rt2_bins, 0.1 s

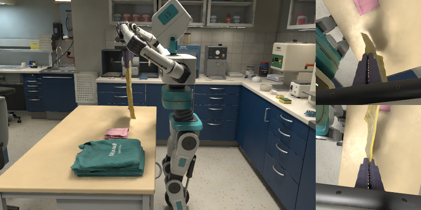R 357 -273 1236, 2 20 -98, 100 -5 1, 3. L 375 -8 1237, -6 -20 -98, 95 -30 0, 3. Base. Camera 281 1729 1442, -6 -96 -26, -100 6 2

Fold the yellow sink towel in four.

0 128 128 128 128 128 128 255 128 128 128 128 128 128 255 128 128 128
